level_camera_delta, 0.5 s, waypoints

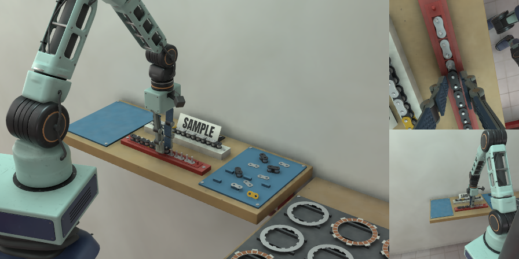R -92 922 1666, 0 100 0, -60 0 -80, 26. Base. Camera 1846, 0 47 89, 100 0 0

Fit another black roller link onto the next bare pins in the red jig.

R539471478500513500500 B500500500
